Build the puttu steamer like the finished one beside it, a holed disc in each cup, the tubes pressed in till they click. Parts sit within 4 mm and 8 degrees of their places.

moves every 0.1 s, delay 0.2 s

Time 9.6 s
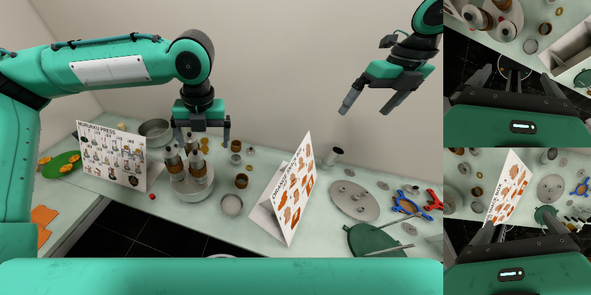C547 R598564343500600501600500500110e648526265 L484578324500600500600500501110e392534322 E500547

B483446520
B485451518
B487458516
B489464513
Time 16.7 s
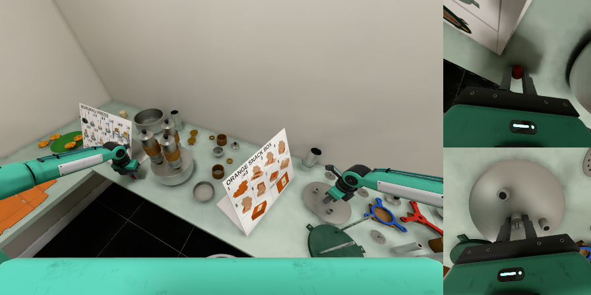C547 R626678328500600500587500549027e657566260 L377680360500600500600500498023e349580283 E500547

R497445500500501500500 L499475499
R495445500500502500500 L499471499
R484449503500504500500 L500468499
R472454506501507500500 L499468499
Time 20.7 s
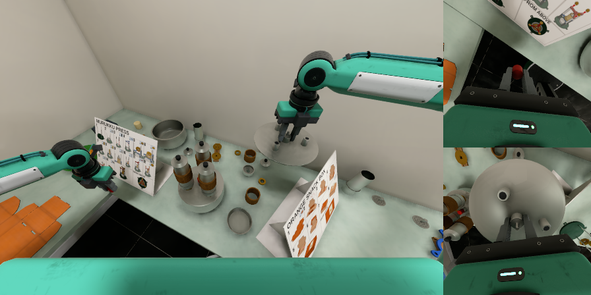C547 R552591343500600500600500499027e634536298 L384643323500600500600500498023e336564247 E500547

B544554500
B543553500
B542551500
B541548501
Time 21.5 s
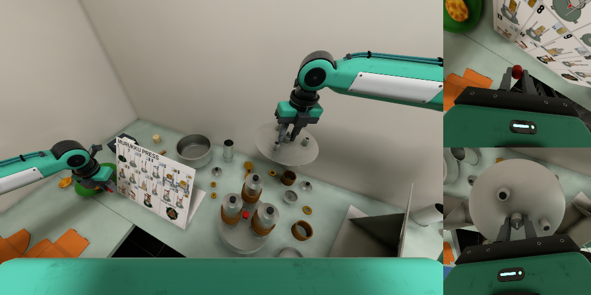C547 R552591343500600500600500499027e637536296 L385643322500600500600500498023e338564244 E500547

B525530500
B521525500
B516519500
B511513500
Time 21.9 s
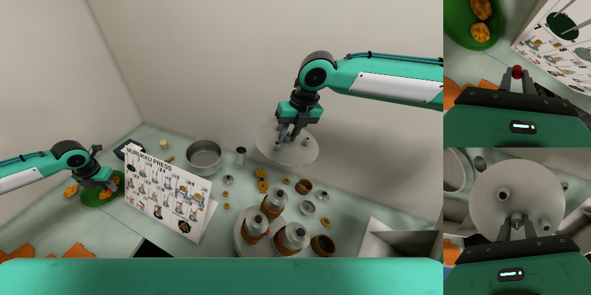C547 R552590343500600500600500499027e635536298 L385643322500600500600500498023e336564246 E500547

B506508500
hold
hold
hold
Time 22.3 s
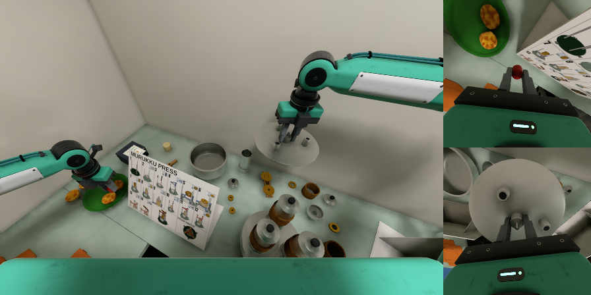C547 R552590342500600500600500499027e635536297 L385643322500600500600500498023e336564246 E500547

hold
hold
hold
hold
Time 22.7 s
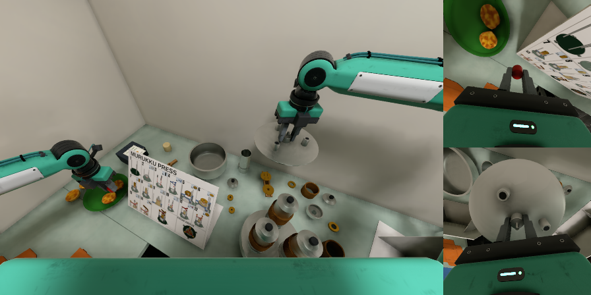C547 R552591343500600500600500499027e634536298 L384643323500600500600500498023e336564247 E500547

hold
R496500501
R488505504500499500500
R477512509500498500500
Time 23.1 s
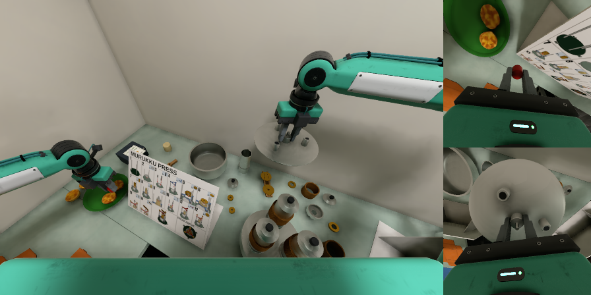C547 R551591343500600500600500499027e633536299 L384643323500600500600500498023e335564247 E500547

R468518513500497500500
R462521515500497500500
R460523517501497500500e463506532
R459523517501496501500e461507530
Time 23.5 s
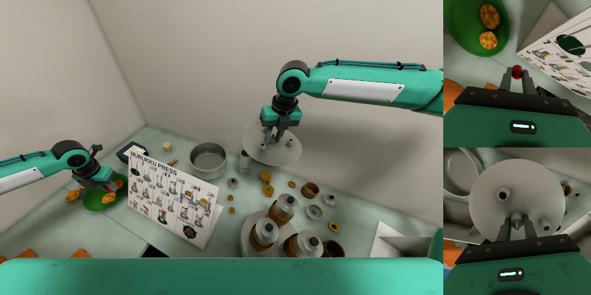C547 R538599349501600500600499503027e622538310 L384643323500600500600500498023e336564247 E500547

R459523517500496501500e459511529
R459523516500496500500e458513527
R459524517501496500500e456515525
R459524517501497501500e456516522
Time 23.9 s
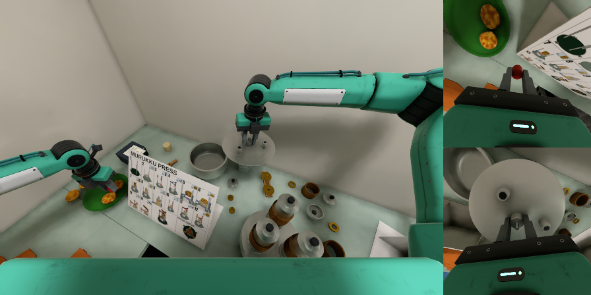C547 R522610356500600500600500508027e610541320 L384643322500600500600500498023e336564247 E500547

R459523517500497501500e456516519
R459522517500496501500e454518517
R459523517501496500500e453517514
R459523517501497500500e453519511
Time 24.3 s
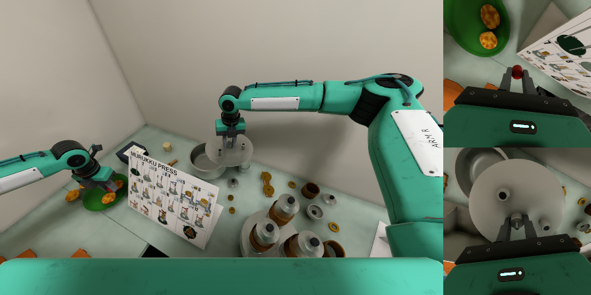C547 R501623365500600499599500514027e586550331 L385643322500600500600500498023e336564247 E500547

R459523517501497501500e451521509
R459523518500496501500e450522505 Le500500502
R460523518500496500500e448523502 Le500500502
R461521516501497500500e448522499
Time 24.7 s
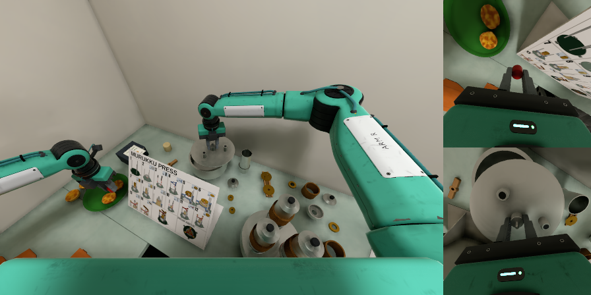C547 R485634372500600500598500518027e571556335 L385643322500600500600500498023e336564247 E500547

R465518514501497501500e453520496
R475512510e462516496
R486506506501499500500e474511496
R495501502501499500500e485505498
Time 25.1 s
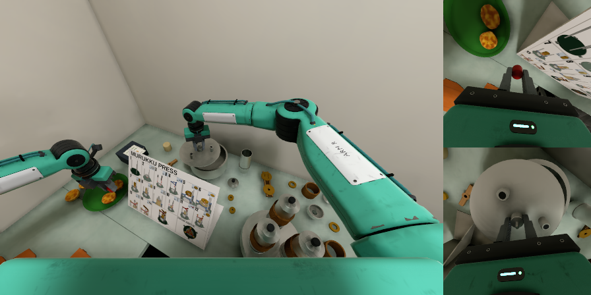C547 R467644380500600499597500523027e546567334 L385643322500600500600500498023e337563246 E500547

Re494500499
R502496499
hold
hold
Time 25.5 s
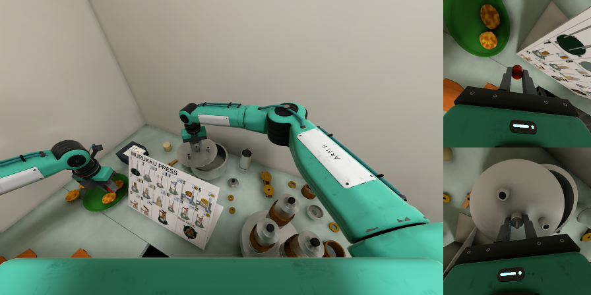C547 R465646381500600500597500524027e543568333 L385643322500600500600500498023e336564247 E500547

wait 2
R502496498
hold
R502496499
hold
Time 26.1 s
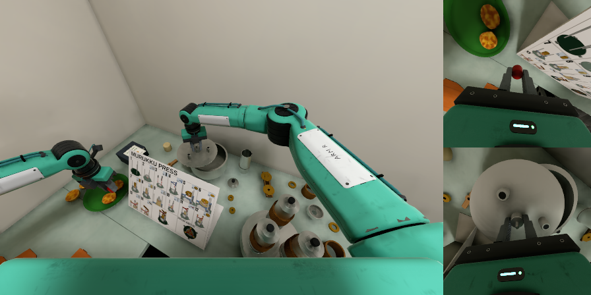C547 R466646381500600500597500524027e544568333 L385643322500600500600500498023e336564247 E500547

hold
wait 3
R507499499
R514502499
R518503499
